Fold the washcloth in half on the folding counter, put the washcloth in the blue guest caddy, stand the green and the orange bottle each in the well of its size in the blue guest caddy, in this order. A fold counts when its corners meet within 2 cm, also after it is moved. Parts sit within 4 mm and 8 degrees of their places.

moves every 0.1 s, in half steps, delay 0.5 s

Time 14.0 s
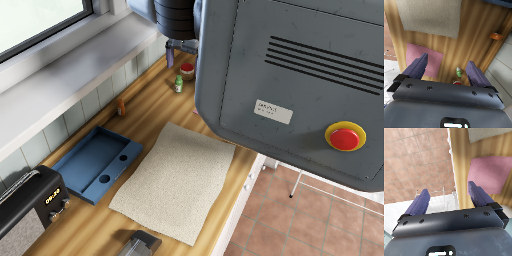C543 R588653459500600500410500544094e610624377 L501648479500600500410500544094e441549448

hold
B500499502
B502495507
B504491513
B505486520
B507482527
B509477533
B511473539
B512469545
B514466550
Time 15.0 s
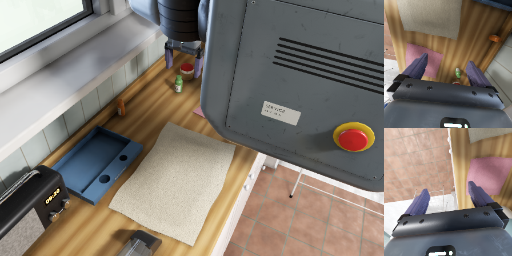C543 R587653460500600500409500541094e613624379 L500647477500600500409500541094e442549444

B516463555
B517460560
B518457565
B520454569
B521451572
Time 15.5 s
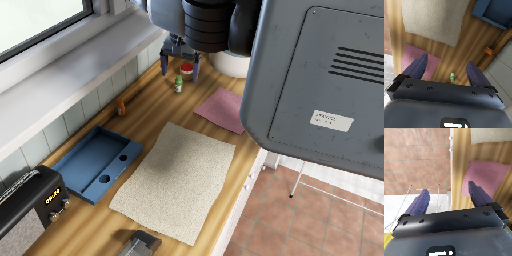C543 R586653464500600500403500523094e624624388 L497648465500600500403500524094e445549425

B522449575
B523448578
B524447580
B525446581
B525445582
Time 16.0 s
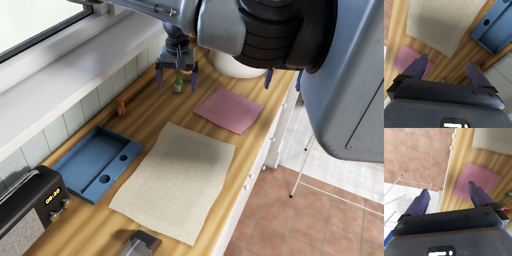C543 R583653470500600500400500500094e638624406 L496648450500600500400500501094e456549396

B525445582
B524445582
B524445582
B524446581
B524448579
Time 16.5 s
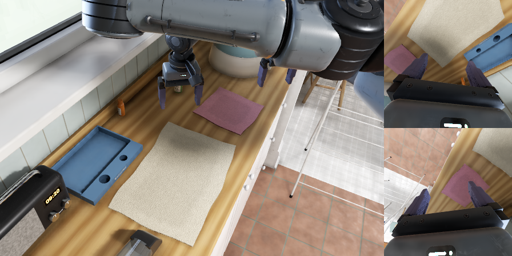C543 R576653476500600500406500466094e649624432 L501648428500600500406500467094e479549367

B523449576
B521451573
B520453571
B519455567
B518458562
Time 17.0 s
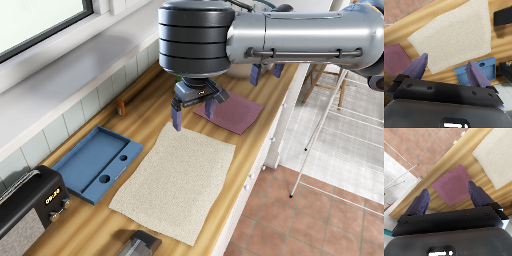C543 R569653480500600500421500439094e652624460 L512648411500600500421500439094e510549345

B517461558
B515464553
B513468548
B512472542
B510475536
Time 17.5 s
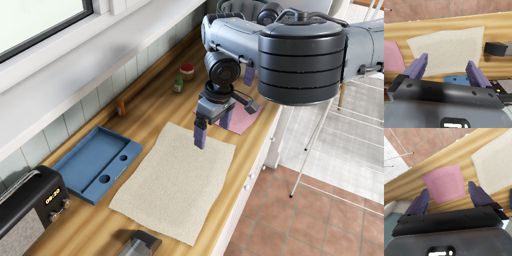C543 R562653481500600500437500422094e647624484 L524648401500600500437500422094e541549335

B508479530
B506484524
B504489517
B503493510
hold
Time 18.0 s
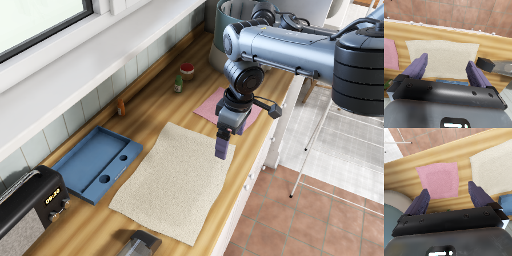C543 R557653480500600500452500412094e640624499 L534648395500600500452500412094e562549334

hold
hold
hold
hold
R500504500 L500504500
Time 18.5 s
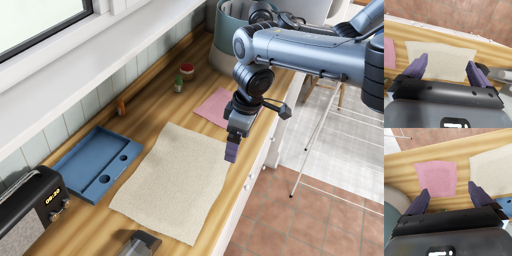C543 R556653480500600500457500410094e637624503 L537648393500600500457500410094e569549334

R500518500e500518500 L500518500e500518500
R500534500e500536500 L500534500e500536500
R502546501e500544500 L503546500e500544500
R500548500e501542498 L500548500e499544502
R500546500e501542498 L500546500e499542502
R500536500e499540502 L500536500e501540498
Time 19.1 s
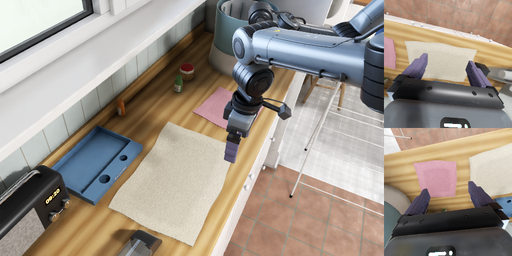C543 R556654480500600500457500410094e638625503 L537649393500600500457500410094e568551334

R500520500e496530502 L499520502e502530497
hold
hold
hold
hold
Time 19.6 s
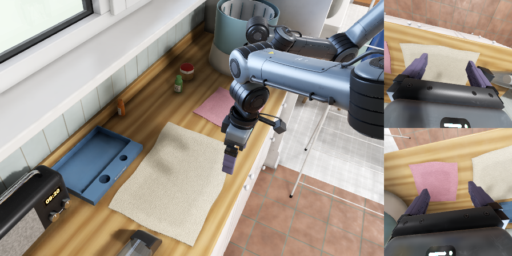C543 R556667480500600500457500410094e638637503 L537662393500600500457500410094e568563334

hold
R512502501506496505500 L499502507500504500500
R524502501513490510500 L501502516500508500500
R536502503519486515500 L502504524500512500500
R540502504522484517500 L499504530500516500500
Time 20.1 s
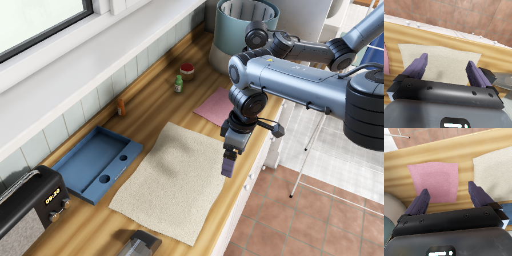C543 R556667480500600500457500410094e637639503 L537662393500600500457500410094e568564334

R544502506524482518500 L500504533500518500500
R545500504522482520500 L500504536500520500500
R545500504521482522500 L499504537500520500500
R544500506520482523500 L501504538500520500500
R544500506517482524500 L499506540500522500500
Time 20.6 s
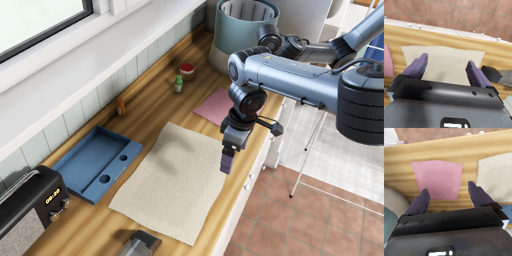C543 R563668481489598513466508406094e644642513 L537663398500600500449500414094e565564338

R544500506516480522500 L500506543500524500500
R542500508514480524500 L500506548500526500500e473492548
R541500509513480525500 L499506553500528500500
R540500511510478523500 L499506557500532500500
R537500511507474521500 L501508561500534500500
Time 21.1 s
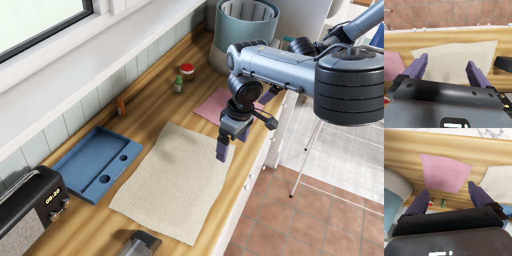C543 R575668482464589528479522405094e649638536 L537664408500600500433500426094e559563346

R530500513505474519500 L501508564500534500500
R523502516503474515500 L500508566500534500500
R515502517501472508500 L498508564500534500500e481496561
R510504520500470503500 L501508564500536500500e484496563
R502506524501470498500 L501506564500536500500e487498566
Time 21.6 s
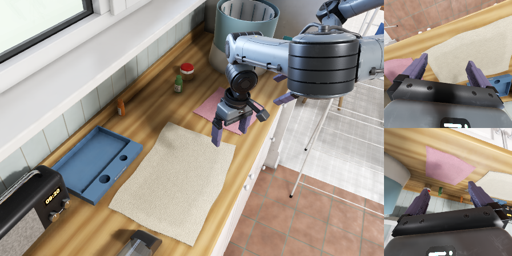C543 R587668484439574527494530405094e641618557 L537666424500600500415500448094e551563361

R494506524499470494500 L501508564500534500500e489500563
R488506526499470489500 L499508563502534501500e493500561
R482506529501470486500e601516566 L499508563500534500500
R477508533504470482500 L501508561500532500500
R473508535506472479500 L503508555500530500500
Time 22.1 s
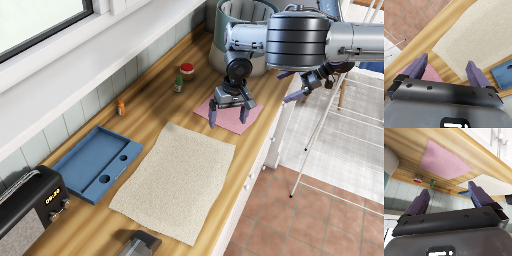C543 R591669490428569510517532407094e630590565 L537668442500600499402500480094e546562379

R467506533506474476500 L498504552500528500500
R466508534508476473500 L498504549500526500500
R467508535509478472500 L500506546500526500500
R464506533509480472500 L498506542502524501500
R461506533509480472500 L499506540502522501500e508498542
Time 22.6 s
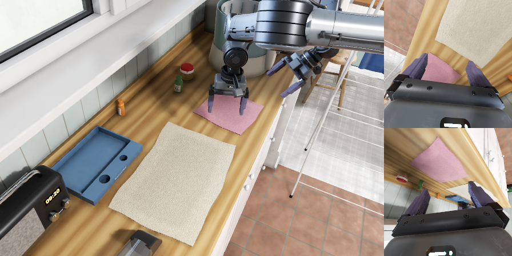C543 R586670498439579492547528416094e645586577 L537671459500600500401500511094e545563396

R461506533509482472500 L501504538500522500500
R459504534511484470500 L499502540500520500500
R459504534512486469500 L500504536500520500500
R460504532513488470500 L499504534500520500500
R460504532512488471500 L500504533500518500500
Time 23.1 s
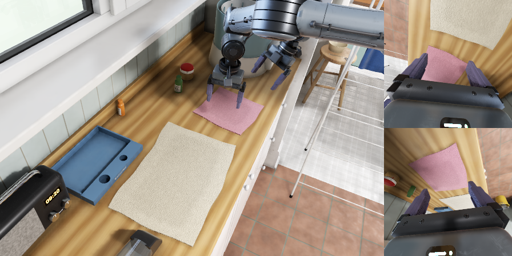C543 R575673509466593489571518432094e637577574 L537672472500600500407500537094e547564409

R468502525510492477500 L500504526500512500500
R478500518509496485500 L501504516500508500500
R490500510506498492500 L501502508
R495500504502498497500
hold
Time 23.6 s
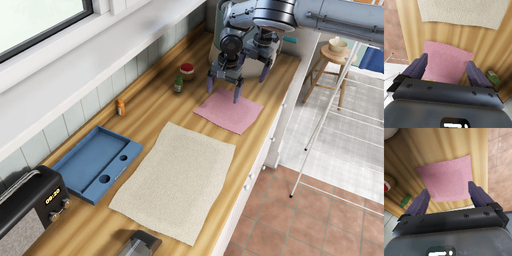C543 R564674517492600496581504442094e621572561 L537673481500600500415500552094e550565420

hold
hold
R500524503 L500524503500502500500
R502552507e499524494 L500550503
R507576508e496538489 L505574504
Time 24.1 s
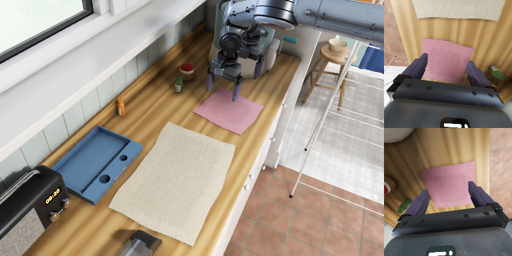C543 R561673520500600500583500444094e616571555 L537674484500600499417500555094e551565422

R503586510499500502500e497550488 L501586506503500500500
R504590508e501556486 L501590506
R504586508e498552480 L499586504
R502576504 L499574504
R499558502 L500558500e518554509
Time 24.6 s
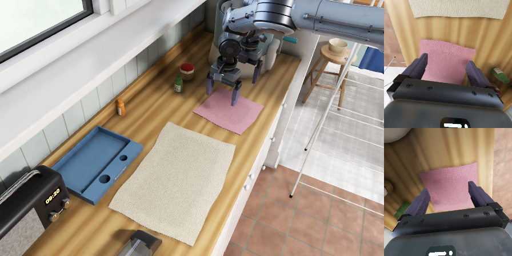C543 R562686521500600500583500444094e615576554 L537686485500600500417501556094e552572425

R499538502 L498538499
R500522500 L500524500
R500510500 L500510503
hold
L501508498
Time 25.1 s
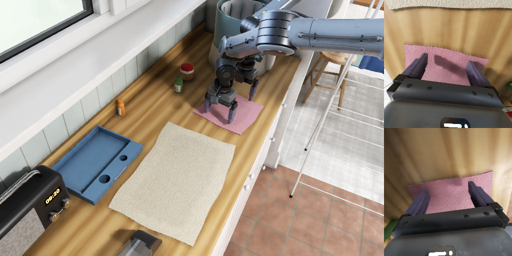C543 R562705523500600500583500444094e615590548 L537705485501600501417500556094e557589430

hold
R502508501500502500490 L501508498500500500490
R502508501500502500490 L501508498500500500490
R502508501502500501490 L501508498500500500490
hold
R504508498500500500490 L504508498499500502490
R506508499500500500490 L504508498499500502490
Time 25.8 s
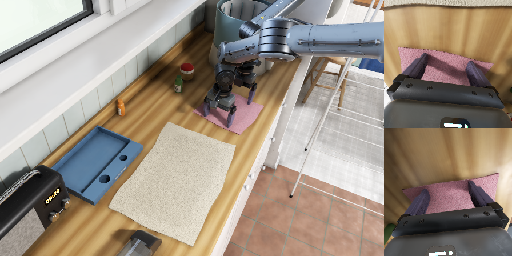C543 R562707523500600499583500444094e615591547 L537707485501600501417500556094e558591431

R506508499500500500490 L505508496500500500490
R506508499500500500490 L505508496500500500490
R506508499501500498490 L504508495500500500490
R506508499501500498490 L502508497500500500490
R506508499500500500490 L502508497500500500490
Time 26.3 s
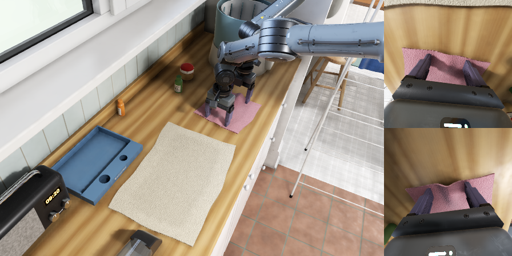C543 R562707523499600499583500444068e615592547 L537707486500600500417500556069e559591431

R506508499500500500490 L504508498500500500490
R504508501500500500490 L505508496500500500490
R506508499500500500490 L505508496500500500490
R506508499501500498490 L504508495500500500490
R506508499501500498490 L502508497500500500490
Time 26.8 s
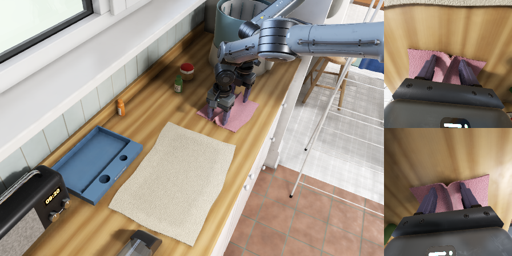C543 R562707523500600499583500444048e615592547 L537707486500600501417500556050e558591431

R506508499500500500490 L502508497500500500490
R506508499500500500490 L505508496498500499490
R506508499501500498490 L505508496498500499490
R506508499501500498490 L504508498500500500490
R506508499500502500493 L502508497500500500492
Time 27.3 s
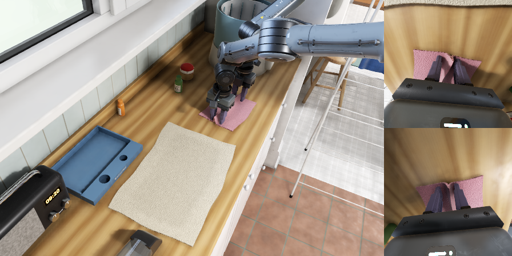C543 R561707523499600500583500444023e615592547 L537707486500600501417499556024e558591431

R506508499500502500494 L505508496500500500494
R504508501500500500500
hold
hold
hold
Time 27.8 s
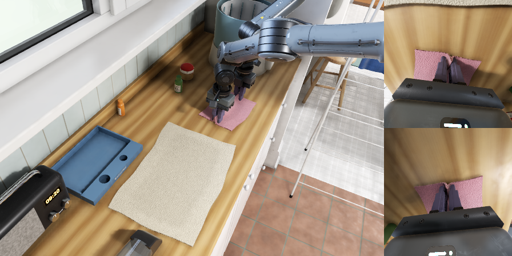C543 R562707523499600500583500444006e615592547 L536707486500600501417500556007e558591431

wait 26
R504480501 L505480496
R504450501502500501500 L505450496499498502500
R498422503504498505500 L500422497504496505500
R495408504507496511500e509434535 L500408497507496511500
R493418502512494517500 L502420497511494519500
R494440505516490522500 L505440496514490524500e478450453
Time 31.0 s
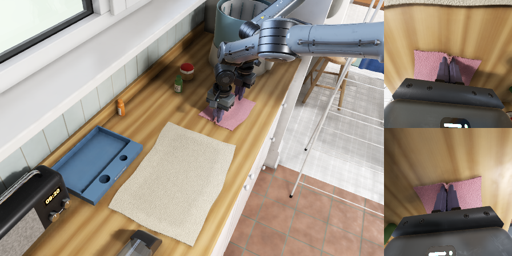C543 R562707523499600500583500444006e615591549 L537707486500600501417499557006e557590430

R494464505516488528500 L509464495516488528500
R492482504517490531500 L506482495516488528500
R502498501516492528500 L511496493515492527490
R507504498515494527500 L513504493515494527500
R514514495513496525490 L517514491515496527500
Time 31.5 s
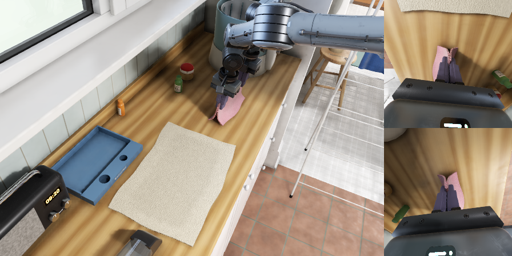C543 R561685524486599508585516449006e618576557 L538685485486599509416483551006e549574418

R521522489513498525500 L523522487512498527500
R527526485513500525500 L528526484512500527500
R532528485513502525500 L532528485513500525500e503548492
R542530479513500523500e510554497 L542532479511500521500e506556492
R550534475511500519500e509556492 L548534474510500520500
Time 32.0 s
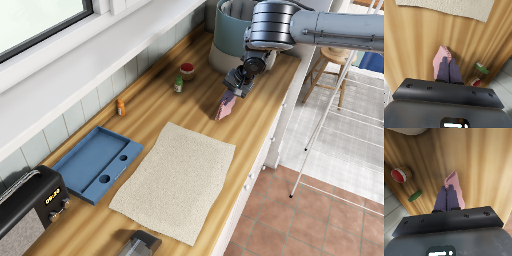C543 R561683524462590519581543459006e622576561 L541683483463591520419458541006e548575412

R555534475508500516500e502544484 L554534473509500517500
R554534473506500512500e494538475 L554536473507500513500
R554534473504500508500e494536475 L554534473504500508500
R550532475504500505540e499538479 L549532472502500504540
R544528479500500503540 L544528476500500503540
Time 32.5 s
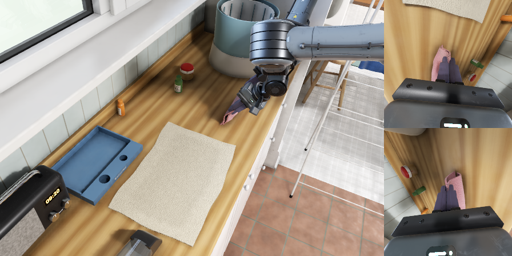C543 R572692518442576529568565466005e623588560 L552692478442576530432435534005e550587412

R538524481500500500540 L536522483499500502540
R523512490500500500540 L520512490500500500540
R506502495500500500540 L508502496500500500540
R498496499500500500540 L500496500500500500540
R501494498500500500540 L501494498500500500534
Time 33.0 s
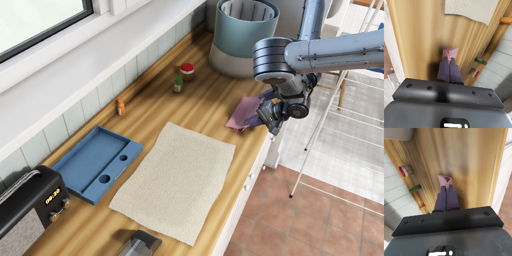C543 R585700511437571532563571468005e622598554 L565700471437571533437429531005e554599415

R508492496 L513498493
R519494492 L525502487
R534496483 L534500483
R538494481 L535494481
R528492486 L529492485
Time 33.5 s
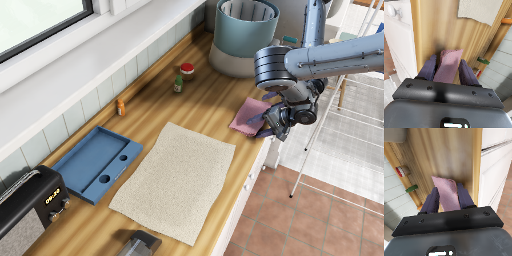C543 R588702510436570532563571468057e623600554 L567700470436569533438428531069e555600413

R521494489 L520492490
R515498494 L513498493
hold
hold
hold
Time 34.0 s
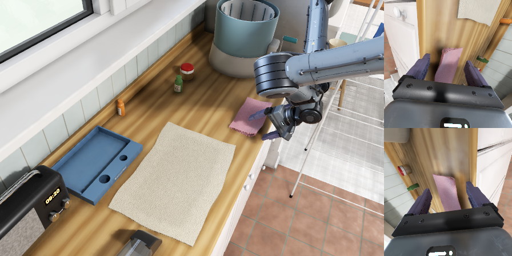C543 R593698507436571532563571468084e628603557 L573698467437570532437429532084e556605407

R494532501498500493510 L496530502494500485510
R490562503494500488500 L491558505487500475500
R490568503495500491500 L488562506491500483500
R500560500 L499560502e511498541
R504544498 L503544500e511502534
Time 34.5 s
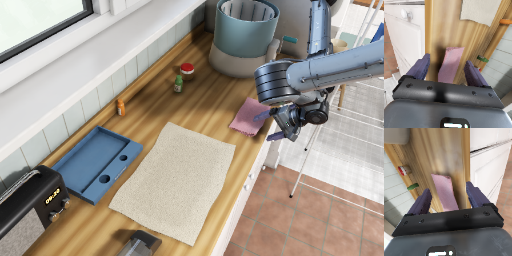C543 R596698506437571531563571468084e629604557 L575698466437570532437429532084e556606406

R503526500 L503526500e508506519
R511514496502500501500 L511514493500500503500e508512509
R525508487 L527508485502500504500
R544508479500500503500 L546510477504500505500
R554506473502500504500 L555510472505500509500
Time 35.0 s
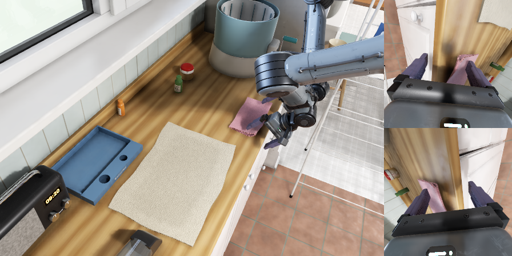C543 R594714506441575529567566466094e622605548 L574713467446579528429439536094e557604415

R554506473503500502500 L555510472504500511500
R547506476502500501500 L550508475502500507500
R534506483500500500500 L535506481502500504500
R520504490500500500500 L520504488
R502492501 L501494498
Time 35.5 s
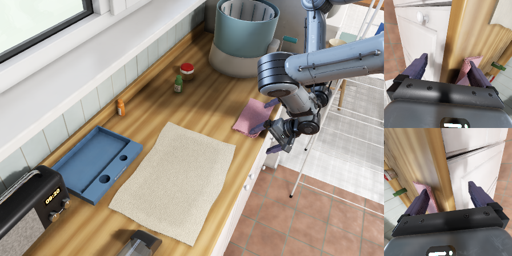C543 R600715504438572531564569467094e623610545 L579714464441575530433434533094e561610417

R487480507500500497460 L487480507498500499460
R475468513500500497460 L475468513498500499460
R472464516500500500460 L470464512500500500460
R475468513 L475468513
R479474511500500500500 L479474511500500500460
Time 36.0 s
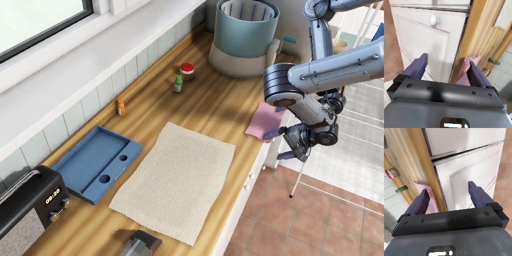C543 R608715500436570532562572468094e625614543 L588715460436570533437429531094e564614417

R488486506500500500460 L488486506500500500460
R496496502500500500460 L496496502500500500460
R501500498500500500460 L500500500500500500465
R500500500500500500463 L500500500
hold
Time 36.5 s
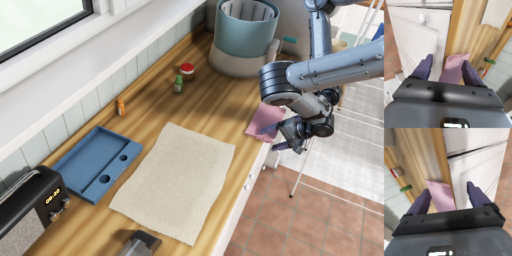C543 R601706503437571532563571468066e626608551 L581706463437571532437429532050e559609411

hold
hold
R493478502 L492478504
R484454508 L484454508
R473442512 L473440509
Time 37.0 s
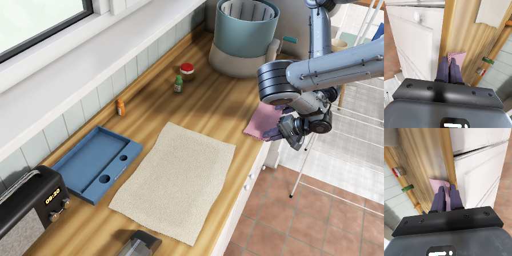C543 R600706504437571532563571468006e626608551 L580706463437571532437429531008e558609411

R467436510 L467436510
R457434507 L455432508
R444434507 L444432504
R429434503 L429434503
R419434503 L420438501e486460449
